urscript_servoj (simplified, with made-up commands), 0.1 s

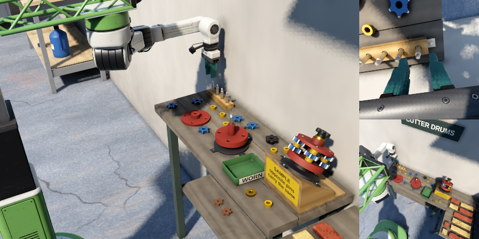R joints -61 76 84 57 -75 -88 5, 865 296 118, -1 0 -100, 0 100 0, 36. Torso joints 512. Base. Camera -23 -1310 990, 34 78 -52, 90 -44 -7
servoj([-1.0685, 1.3257, 1.4622, 0.9938, -1.3093, -1.5329, 0.0823])
rq_move(159)
set_torso([0.512])
set_base([0.000, 0.000, 0.0000])

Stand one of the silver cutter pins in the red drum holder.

servoj([-1.0667, 1.3094, 1.4646, 0.9883, -1.2958, -1.5150, 0.0852])
set_base([0.000, 0.000, -0.0003])
